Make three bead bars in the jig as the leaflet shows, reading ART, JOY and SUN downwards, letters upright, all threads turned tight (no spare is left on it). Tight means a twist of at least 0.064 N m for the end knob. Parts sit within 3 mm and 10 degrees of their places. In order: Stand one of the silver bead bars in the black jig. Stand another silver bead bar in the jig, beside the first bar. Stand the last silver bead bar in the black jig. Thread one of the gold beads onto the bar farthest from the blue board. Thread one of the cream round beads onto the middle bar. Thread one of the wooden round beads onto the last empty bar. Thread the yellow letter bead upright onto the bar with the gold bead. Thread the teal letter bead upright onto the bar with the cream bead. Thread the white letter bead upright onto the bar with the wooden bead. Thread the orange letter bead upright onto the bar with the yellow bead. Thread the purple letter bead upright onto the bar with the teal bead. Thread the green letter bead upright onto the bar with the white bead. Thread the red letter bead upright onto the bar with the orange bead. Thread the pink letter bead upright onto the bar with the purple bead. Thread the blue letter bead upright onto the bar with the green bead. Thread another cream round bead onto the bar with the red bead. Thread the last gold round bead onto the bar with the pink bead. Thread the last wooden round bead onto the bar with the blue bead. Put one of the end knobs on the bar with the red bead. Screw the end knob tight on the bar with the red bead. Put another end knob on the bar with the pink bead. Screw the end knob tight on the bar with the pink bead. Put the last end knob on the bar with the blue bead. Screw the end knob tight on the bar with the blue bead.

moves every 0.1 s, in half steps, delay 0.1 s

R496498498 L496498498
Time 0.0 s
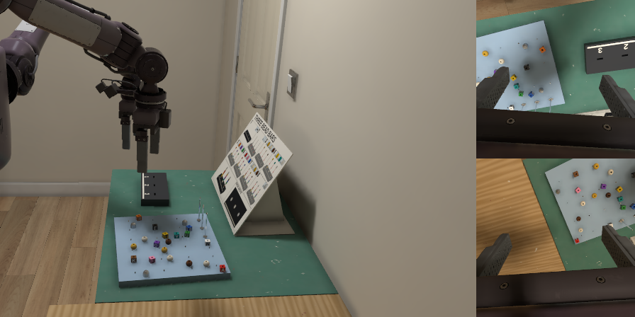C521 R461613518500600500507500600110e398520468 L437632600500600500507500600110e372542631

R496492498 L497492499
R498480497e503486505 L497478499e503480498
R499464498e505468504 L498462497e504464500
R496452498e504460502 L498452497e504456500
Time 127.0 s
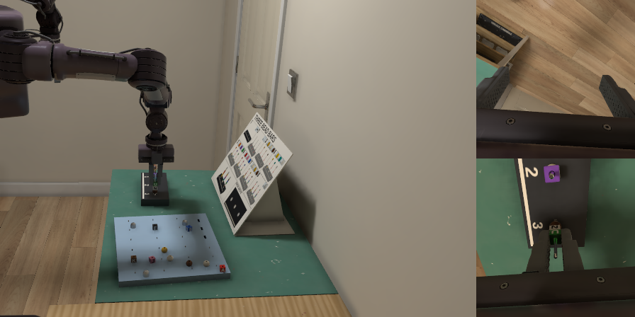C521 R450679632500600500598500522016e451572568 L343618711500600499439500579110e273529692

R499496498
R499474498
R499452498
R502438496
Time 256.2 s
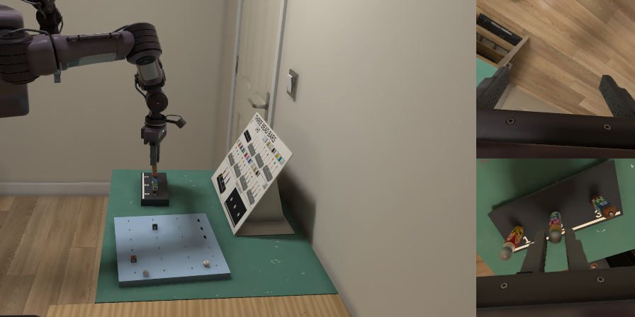C521 R447668649500600500498500400021e444558585 L343618711500600499439500579110e273528692

R499498498500390500500e499506503
R498500497500390500500e499504503
R499498498500392500500e497502507
R499498498500392500500e497504507
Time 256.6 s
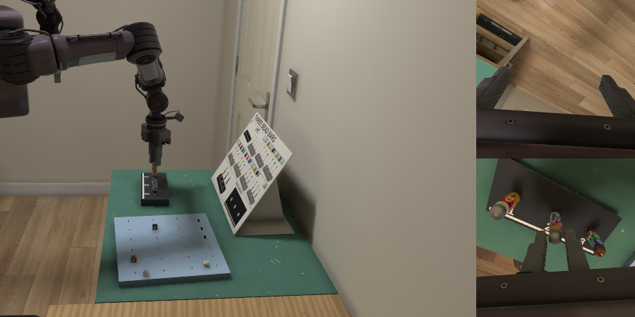C521 R447668649500600500573500432021e444558585 L343618711500600499439500579110e273528692

R500500496500390500500e499506503
R500498496500390500500e499504503
R501498497500392500500e498498504
R499500498501392502500e498500504
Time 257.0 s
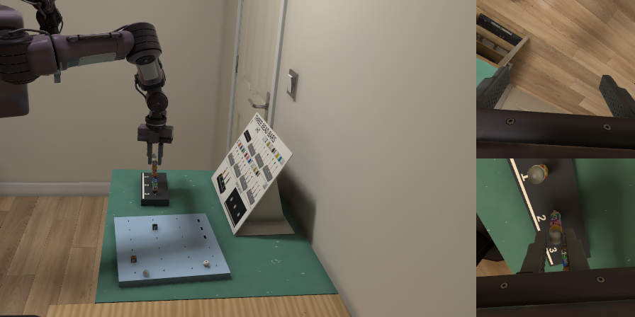C521 R447668649500600499600500508021e444558585 L343618711500600499439500579110e273528692

R498500497500390500500e499506503
R501498497500390500500
R501498497500392500500e491486512
R499498498500400500500
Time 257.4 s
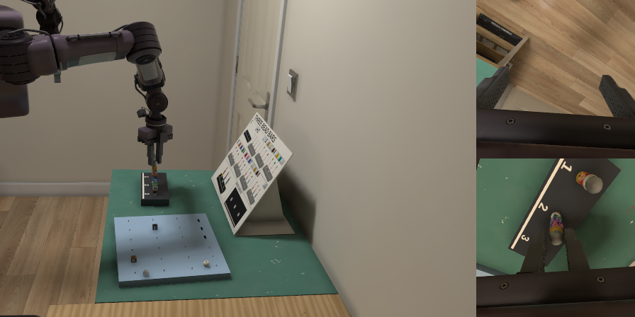C521 R447668649500600500560500580021e443557586 L343618711500600499439500579110e273528692

R498498497500412500500
R500498496500446500500
R500498496500482500500
hold
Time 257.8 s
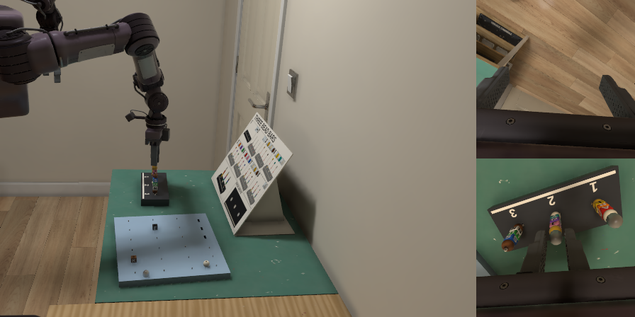C521 R447668649500600500503500600021e441553588 L343618711500600499439500579110e273528692

hold
R499500498501500502488
hold
R501498497
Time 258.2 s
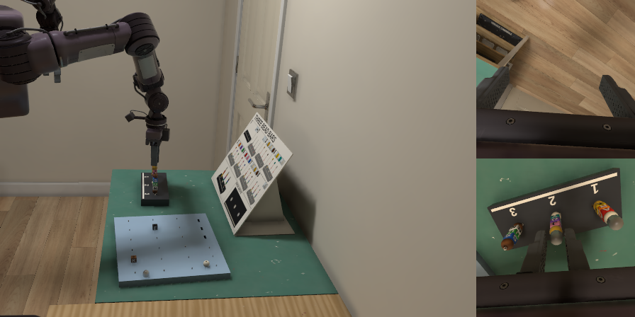C521 R447668649500600500502500600021e441553588 L343618711500600499439500579110e273528692

hold
hold
hold
R500498496499506498494
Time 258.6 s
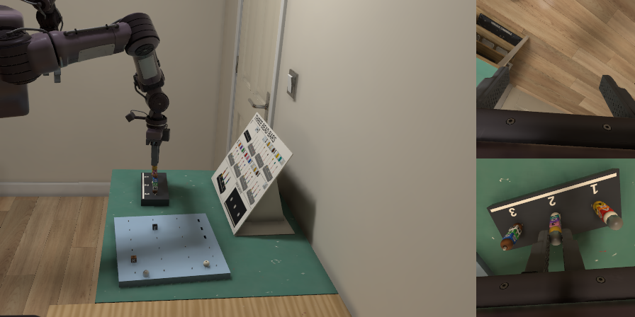C521 R447668649499600500502500600014e442553588 L343618711500600499439500579110e273528692

R498498497499530498500
R499498498500560500504
R501500497502584499500
R500500496502600499500
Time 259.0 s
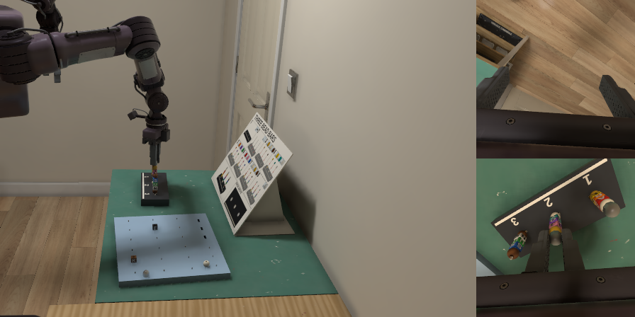C521 R447668649500600500533500594014e442555587 L343618711500600499439501579110e273528692

R500500496500608500500
R501498497500610500500
R499498498500608500500
R498498497500608500500
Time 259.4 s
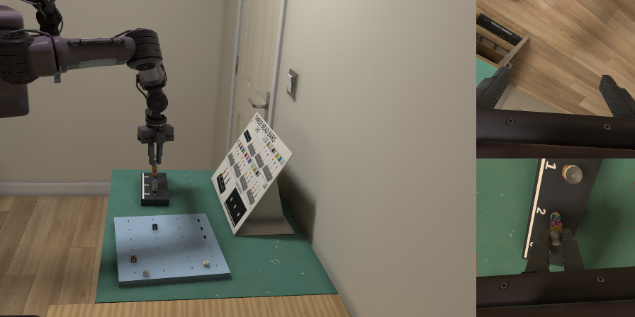C521 R447668649500600500592500539014e445562584 L343618711500600499439500579110e273528692

R498500497502608499500
R500500496502610499500
R500500496500610500500
R499498498500608500500e498520501
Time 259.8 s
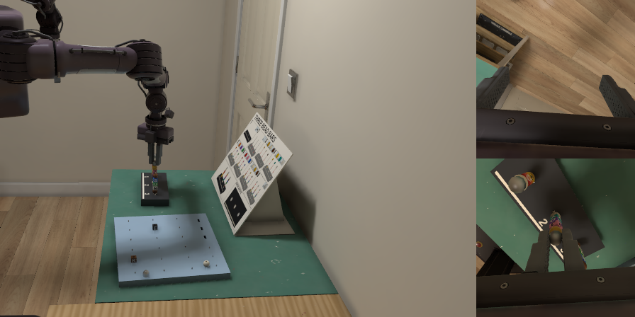C521 R447668649500600500591500458014e447569581 L343618711500600499439500579110e273528692

R499498498500608500500e498508504
R501498497500608500500e498504504
R500500496500610500500e499504506
R500500496500610500500e499506506
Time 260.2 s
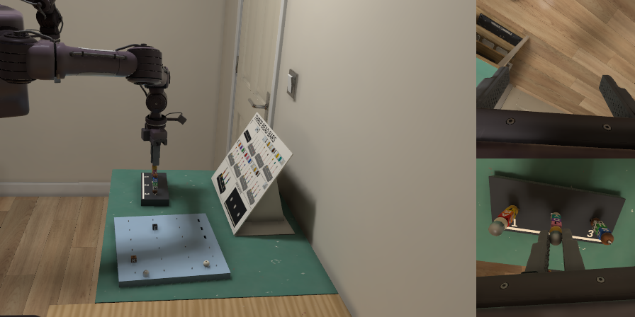C521 R447668649500600500530500405014e447571580 L343618711500600499439501579110e273528692

R500498496500608500500e499502506
R500498496500610500500e498496508
R499498498500610500500e497502507
R498498497500608500500e498500508
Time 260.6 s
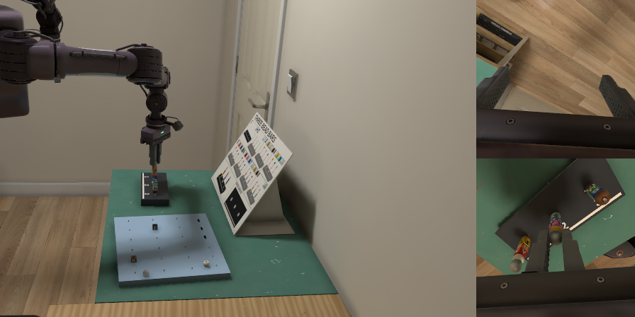C521 R447668649500600500449500414014e447571580 L343618711500600499439500579110e273528692

R498498497500608500500e498500508
R499498498500610500500e497502507
R500498496500610500500e498504508
R500498496500610500500e498502504
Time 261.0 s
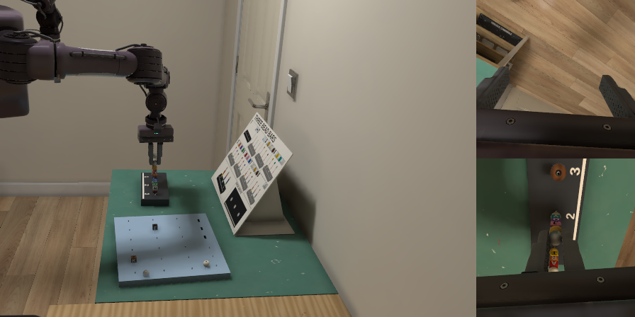C521 R447668649500600500402500480014e447571580 L343618711500600499439500579110e273528692

R500500496500610500500e497498507
R499500498500608500500
R499498498500602500500e498514504
R501498497501590502500
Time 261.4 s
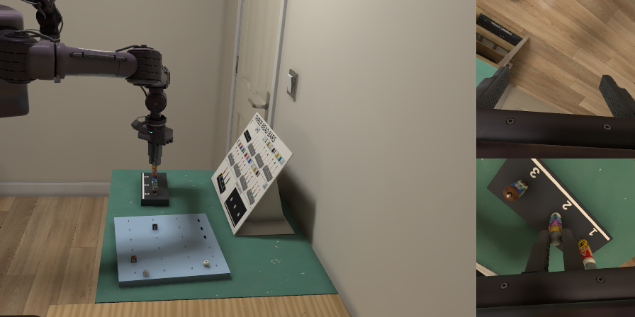C521 R447668649500600500419501559014e447572580 L343618711500600499439500579110e273528692

R500498496501552502500
R500498496502518499500
hold
hold
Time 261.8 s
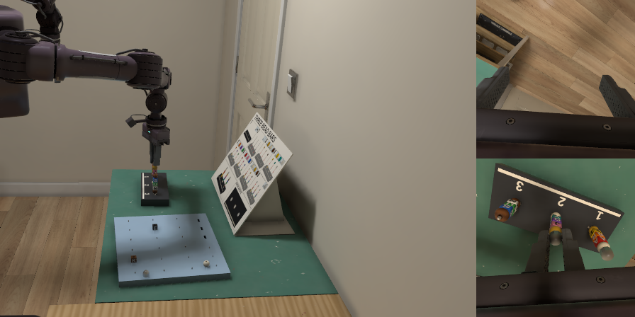C521 R447668649500600500443500582014e447574579 L343618711500600499439500579110e273528692

R499498498500498500510
R499498498500500500507
R499498498500500500500
hold
hold
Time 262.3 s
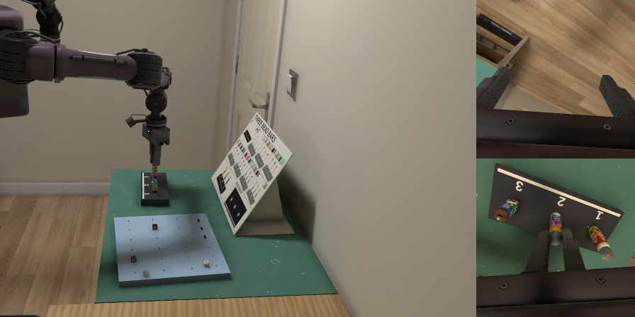C521 R447668649500600500443500582021e447575579 L343618711500600499439500579110e273528692

R500500496
R500500496500494500500
R500500496500470500500
R499498498500442500500
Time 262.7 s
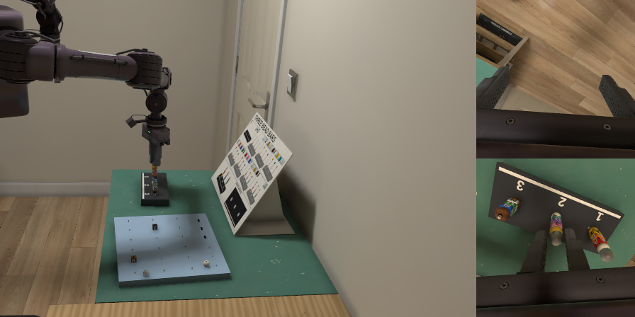C521 R447668649500600500439500579021e447574579 L343618711500600499439500579110e273528692

R499498498500416500500e496478512
R498498497500398500500
R501498497500392500500
R501498497500392500500e493472516
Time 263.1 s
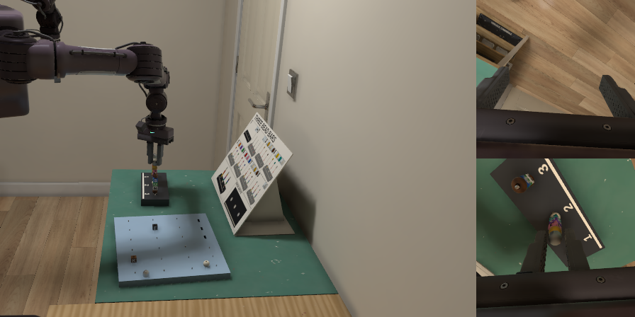C521 R447668649500600500403500523021e447570581 L343618711500600499439500579110e273528692

R500498496502390499500
R498498497502390499500
R500498496500392500500
R499498498500392500500e488470519
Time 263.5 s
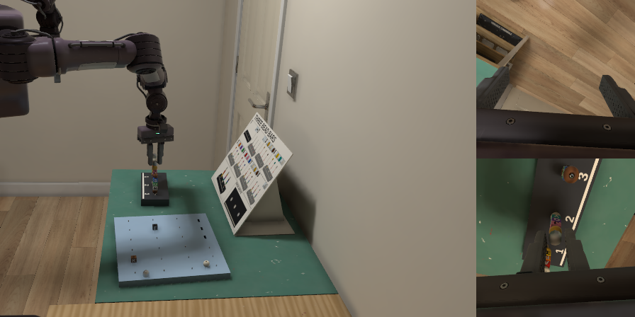C521 R447668649500600500418500443021e446564582 L343618711500600499439500579110e273528692

R499498498500392500500
R500498496500390500500e491482512
R500498496500392500500e498498504
R500500496500392500500e499504503
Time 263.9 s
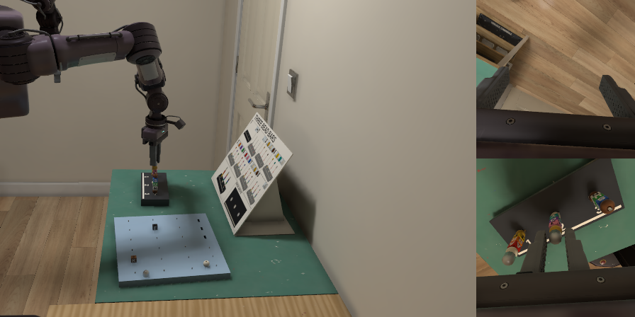C521 R447668649500600500487500401021e444558585 L343618711500600499439501579110e273528692

R501500497500392500500e499502503
R499500498500390500500e499504503
R499498498500390500500e499504503
R499498498500392500500
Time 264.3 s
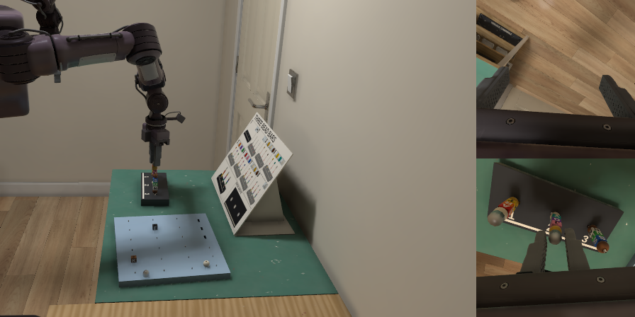C521 R447668649500600500565500424021e444559585 L343618711500600499439500579110e273528692

R501498497502392499500e498498504
R500498496500390500500e502508499
R500500496500390500500e499506503
R499498498500392500500e498500504
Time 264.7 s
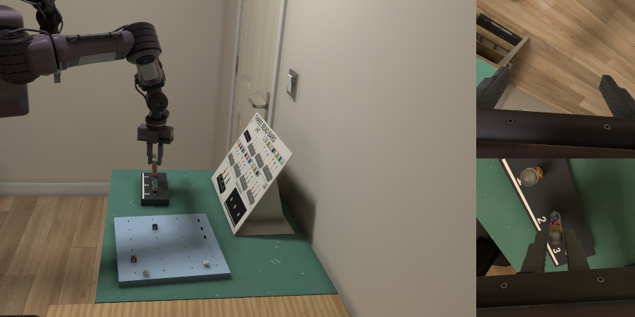C521 R447668649500600500600500498021e444558585 L343618711500600499439501579110e273528692

R498498497500392500500e498500504
R498498497500390500500e499504503
R501498497500390500500
R501500497500392500500e491488512
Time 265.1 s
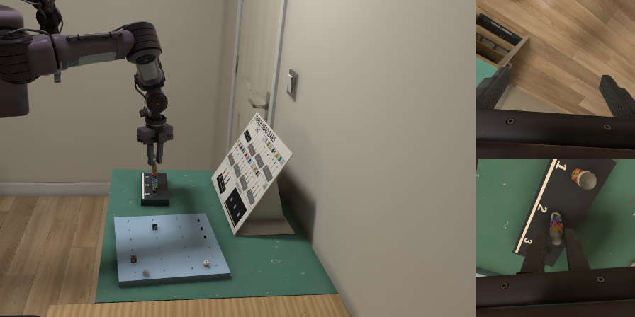C521 R447668649500600500569500573021e444558585 L343618711500600499439500579110e273528692

R499498498500398500500
R498498497500412500500
R501498497500448500500
R500500496500482500500
